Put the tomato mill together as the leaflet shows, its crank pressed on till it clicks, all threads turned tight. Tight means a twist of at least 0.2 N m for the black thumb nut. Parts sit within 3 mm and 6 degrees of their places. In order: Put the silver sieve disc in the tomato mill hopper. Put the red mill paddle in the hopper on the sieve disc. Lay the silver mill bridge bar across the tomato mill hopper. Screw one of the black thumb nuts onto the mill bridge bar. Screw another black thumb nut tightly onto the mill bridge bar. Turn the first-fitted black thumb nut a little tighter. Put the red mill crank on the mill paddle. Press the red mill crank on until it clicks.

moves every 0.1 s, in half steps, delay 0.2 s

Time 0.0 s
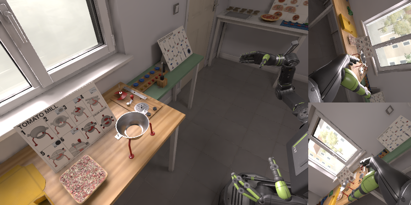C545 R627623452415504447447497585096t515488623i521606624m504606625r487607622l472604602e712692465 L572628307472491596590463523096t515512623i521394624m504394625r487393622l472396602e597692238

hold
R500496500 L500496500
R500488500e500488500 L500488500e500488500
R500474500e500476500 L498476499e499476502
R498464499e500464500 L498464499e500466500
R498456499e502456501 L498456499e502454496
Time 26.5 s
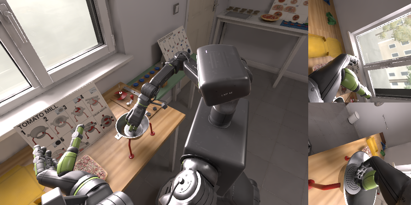C545 R468680387466593513466500406009t515533624i523555625m507559625r489543556l478541551e535626463 L442583306471491595590463523096t515512623i521394624m504394625r487393622l472396602e469647237

R502508501
R502506501
R502506501
R503506499
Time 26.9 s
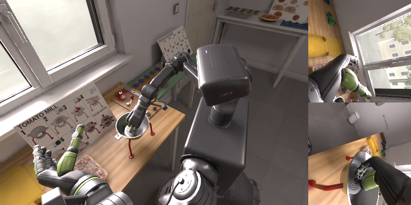C545 R468682387466593513466501406009t515533624i523555625m507559625r489543556l478541551e535628463 L442583306471491595590463523096t515512623i521394624m504394625r487393622l472396602e469647237

R503504499
R502498501
R504498502
hold
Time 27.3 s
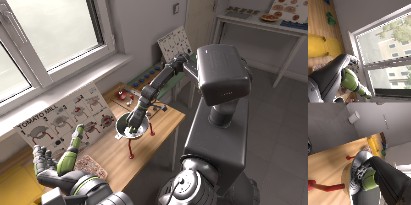C545 R468683387466593513466500406009t515533624i523555625m507559624r489543556l478541551e535628463 L442583306471491595590463523096t515512623i521394624m504394625r487393622l472396602e469647237

hold
R502498501
hold
Rt501517494i499492497m499493497
Rt501508498i499496499m499497499
Rt500499500i499500500m501500500
Rt500497500i499502500m501502500
Rt500496500i500504500m501504500
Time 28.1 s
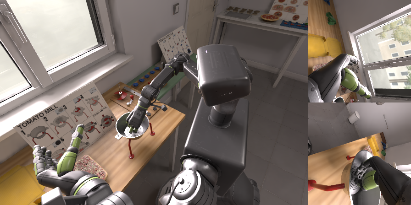C545 R468683387466593513466500406011t515532624i523556626m506560625r489543556l478541551e535628463 L442583306471491595590463523096t515512623i521394624m504394625r487393622l472396602e469647237

Rt500494500i500512500m500508500r500499502l500499501
Rm499506500r500499504l500499503
Rt500498500i500506500r501497505l501497504
Ri501501500r500499506l501499505
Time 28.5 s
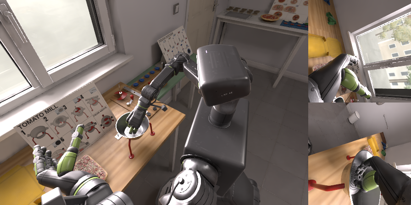C545 R468683387466593513466501406025t515526624i523566626m507567625r490542558l478541552e535628463 L442583306471491595590463523096t515512623i521394624m504394625r487393622l472396602e469647237

R504484500r500500504
R504462502r500501503l500500502
R499440515r500500502l500500502
R495424536501500503500t500499500i500501500m500501500r500500502
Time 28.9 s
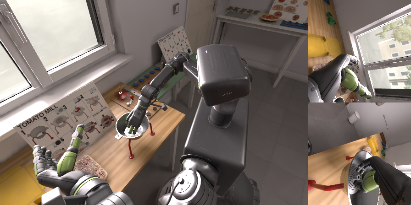C545 R468679387466593513466500406026t515526624i524567626m506567625r490541564l478539557e536627463 L442583306471491595590463523096t515512623i521394624m504394625r487393622l472396602e469647237

R490428560l501500502
R487442579501500503500r500500501
R483456592502500505500
R482466598502502505500
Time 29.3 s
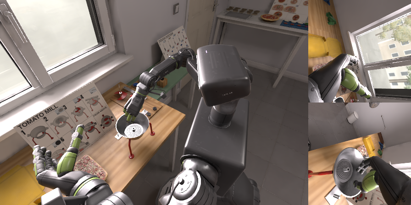C545 R464663401464592513466500406028t515525624i524568626m506568625r490541566l479539559e543621466 L442583306471491595590463523096t515512623i521394624m504394625r487393622l472396602e469647237

R481476600502502505500
R478484601
R478490601503500504500e521500504
R478496601502500505500
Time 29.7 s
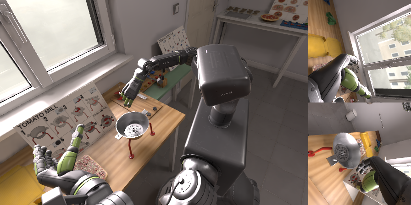C545 R459659423461591514465500406028t515525624i524568626m506568625r490541566l479539560e551622468 L442583306471491595590463523096t515512623i521394624m504394625r487393622l472396602e469647237

R477500600502500505500
R475504599502502505500
R473510598503502504500
R471514597504500504500
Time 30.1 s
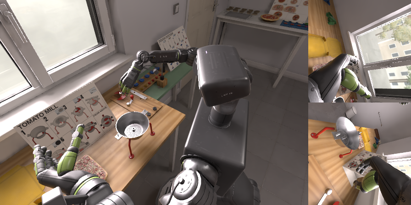C545 R454659443458589515465499406028t515525624i524568626m506568625r490541566l479539560e552624468 L442583306471491595590463523096t515512623i521394624m504394625r487393622l472396602e469647237

R469520594504500506500
R468528591502502505500
R466536581502502505500
R466544568
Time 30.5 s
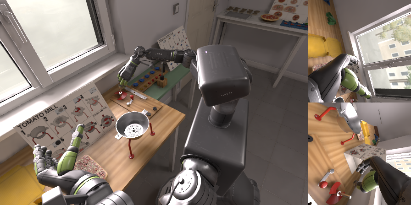C545 R446664464455588516464499407028t515525624i524568626m506568625r490541566l479539560e546627467 L442583306471491595590463524096t515512623i521394624m504394625r487393622l472396602e469647237

R471542548
R479534525
R488520510
R498506504
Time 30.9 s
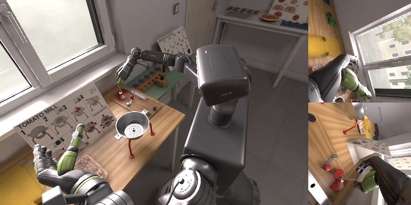C545 R439673475454587517464499407028t515525624i524568626m506568625r490541566l479539560e536631463 L442583306471491595590463524096t515512623i521394624m504394625r487393622l472396602e469647237

hold
hold
R500500500502500501500
R496510503
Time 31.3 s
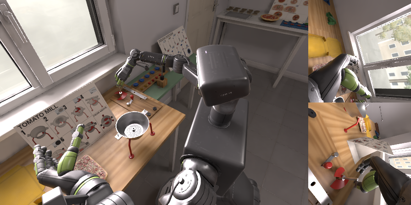C545 R438674475453587517464499407028t515525624i524568626m506568625r490541566l479539560e535632463 L442583306471491595590463524096t515512623i521394624m504394625r487393622l472396602e469647236

R491522504502502501500t500504500i500496500m500496500
R488530505t501505499i499497499m500499500
R488530505t500504500i500495500m500497500
R491520504t500504500i500495500m500496500
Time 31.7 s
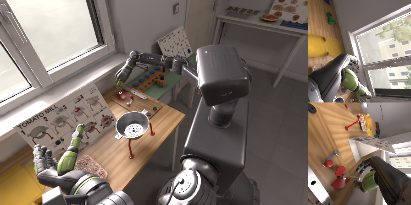C545 R436679476453586519463500407023t515528624i524565625m506566625r490541566l479539560e532634461 L442583306471491595590463523096t515512623i521394624m504394625r487393622l472396602e469647237

R495510502
R499504502t500503500i500495500m500496500
Rt500504500i500495500m500496500
Ri500495500m500496500
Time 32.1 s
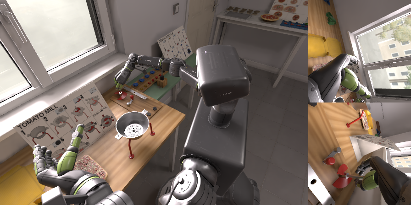C545 R434682477453586519463500407014t515532624i524560625m506562625r490541566l479539560e529635460 L442583306471491595590463523096t515512623i521394624m504394625r487393622l472396602e469647237

Rt500504500i500494500m500496500
Rt500504500i500494500m500496500
Rt500504500m500495500
Rt500502499i499498499m500499499
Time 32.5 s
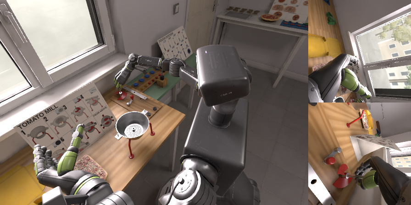C545 R434682477453586519463500407004t515536625i524553626m506557625r490541566l479539560e529635460 L442583306471491595590463523096t515512623i521394624m504394625r487393622l472396602e469647237

Rt500507497i499498498m500498498r500500499l500500499
Rt501512496i499496498m499496497r500500497l500500497
Rt501512496m499494497l501500497
Rr500500497
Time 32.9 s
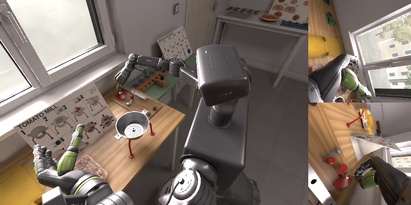C545 R434682477453586519463500407001t515538624i524551625m506557625r490541565l479539558e529635460 L442583306471491595590463523096t515512623i521394624m504394625r487393622l472396602e469647237

Rm500492497r500500497l501501497
R501492498i499497499
R501474498r500500497l500500498
R503454495t500510497r500500497l500500498
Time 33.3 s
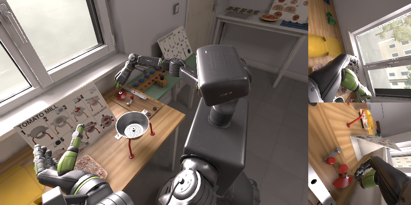C545 R434682477453586519463500407000t516539623i524550625m506557625r490541561l479540554e529635460 L442583306471491595590463523096t515512623i521394624m504394625r487393622l472396602e469647237

R511438479501500498500
R518428460m500492496r500501498l500501498
R523428440499498497500
R529434425498498495500t498509497m499491496r500501498l500501499
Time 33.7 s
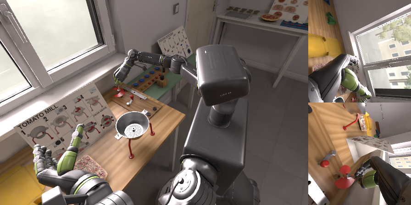C545 R436670473454587519463501407000t517540624i523549624m506557625r490541558l479540552e534629462 L442583306471491595590463523096t515512623i521394624m504394625r487393622l472396602e469647237

R531440417496498494500
R530444414496498494500
R531448412496498494500r499501499l500501499
R531452411e518468504
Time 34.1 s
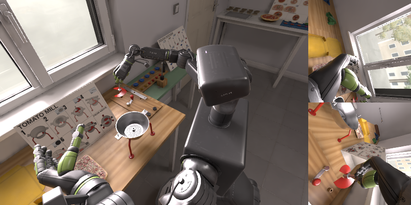C545 R443656453458589517465501406000t516540624i523549624m505556625r490542556l478541551e542623466 L442583306471491595590463523096t515512623i521394624m504394625r487393622l472396602e469647237

R532456409497498496500e514472503
R534460410496498494500t497510496i500499500r500501500e504480500
R535464408496498494500i499496499e501480498
R534466405496498494500e497476496
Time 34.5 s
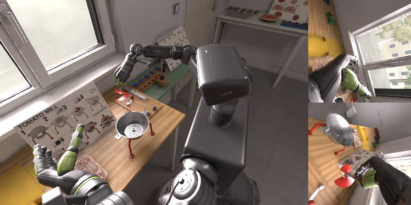C545 R450648435461591515466501406000t516540624i523549624m505556625r490542556l478542551e545618466 L442583306471491595590463523096t515512623i521394624m504394625r487393622l472396602e469647237

R532470404496498494500
R533476403496498494500
R535486403496498494500
R537494404496498494500
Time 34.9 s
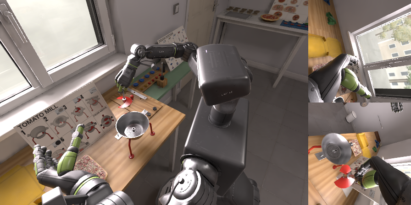C545 R458642411466593512467501406000t515539624i523548625m505556625r490543556l478542551e543613465 L442583306471491595590463523096t515512623i521394624m504394625r487393622l472396602e469647237

R536510406496498496500
R531528411496498496500
R525546432497498496500
R518558455497498496500
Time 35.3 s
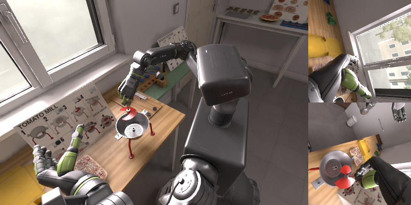C545 R465645393469595510468500405000t515539624i523548625m505556625r490543556l478542551e538610463 L442583306471491595590463523096t515512623i521394624m504394625r487393622l472396602e469647237

R512554477t497510497e488514496
R505540494e499510502
R504520500
R504504502
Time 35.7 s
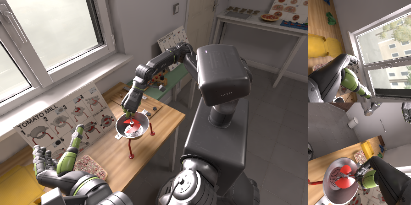C545 R467657387471595509469500405000t515539624i523548624m505556625r490543556l478542551e536613462 L442583306471491595590463523096t515512623i521394624m504394625r487393622l472396602e469647237

hold
hold
hold
R504498502
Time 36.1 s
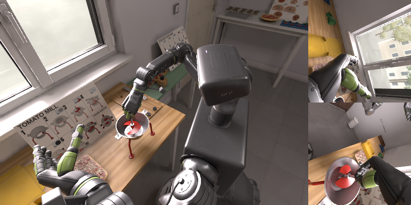C545 R467658387471595509469499405000t515539624i523548624m505556625r490543556l478542551e536613462 L442583306471491595590463523096t515512623i521394624m504394625r487393622l472396602e469647237

R506498505
R508498506
R507500504
R505502503
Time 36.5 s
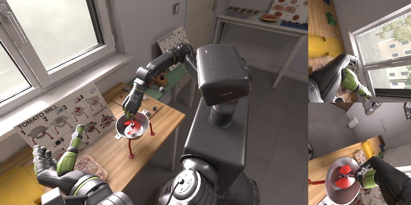C545 R468658388471595509469499405000t515539624i523548624m505556625r490543556l478542551e537614463 L442583306471491595590463523096t515512623i521394624m504394625r487393622l472396602e469647237

R504504502
R502506501
R502506501
R503506499
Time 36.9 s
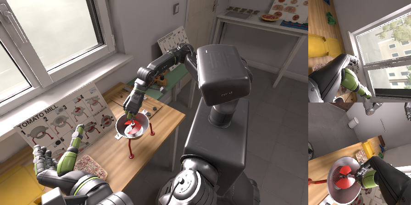C545 R468659388471595509469499405000t515539624i523548624m505556625r490543556l478542551e537614463 L442583306471491595590463523096t515512623i521394624m504394625r487393622l472396602e469647237

R503506499
R504496502
hold
hold
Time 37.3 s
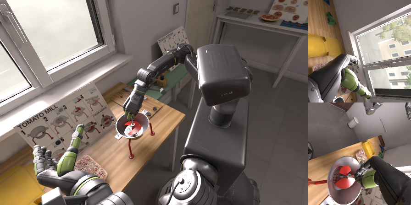C545 R468659388471595509469499405000t514539624i523547624m505557625r490543556l478542551e537614463 L442583306471491595590463523096t515512623i521394624m504394625r487393622l472396602e469647237

hold
hold
hold
hold
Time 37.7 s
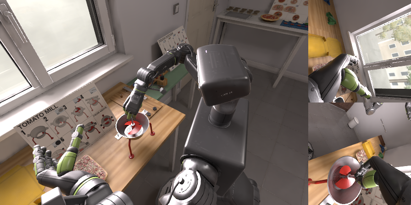C545 R468659388471595509469499405000t514539624i523547624m505557625r490543556l478542551e537614463 L442583306471491595590463523096t515512623i521394624m504394625r487393622l472396602e469647237

R504496502
R504494502
R502494501
R499496502
R499500502
